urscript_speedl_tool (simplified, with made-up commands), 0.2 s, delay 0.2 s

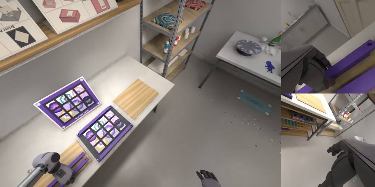R 323 774 -83, 16 99 -3, 3 3 100, 96, tips 15 -12 123, 26 105 124, 5 106 125, -16 106 122, -40 102 103. L -453 922 -50, 0 100 0, -74 0 67, 18, tips 15 -30 124, 22 -63 125, 5 -63 125, -11 -40 60, -27 -38 54. Base. Camera 956, 0 85 53, 100 0 0

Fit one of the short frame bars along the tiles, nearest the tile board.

right: speedl(in_tool([0.000, 0.000, 0.000, 0.00, 0.00, 0.00]), a=5)
right: rq_move(0)
right: set_thumb([0.000, 0.000, 0.000])
right: set_index([0.000, 0.000, 0.000])
right: set_middle([0.000, 0.000, 0.000])
right: set_ring([0.000, 0.000, 0.000])
right: set_little([0.000, 0.000, 0.000])
left: speedl(in_tool([-0.068, 0.006, -0.092, 0.02, -0.02, -0.23]), a=5)
left: rq_move(247)
left: set_thumb([0.000, 0.000, 0.000])
left: set_index([0.000, 0.000, 0.000])
left: set_middle([0.000, 0.000, 0.000])
left: set_ring([0.000, 0.000, 0.000])
left: set_little([0.000, 0.000, 0.000])
set_base([0.000, 0.000, 0.00])
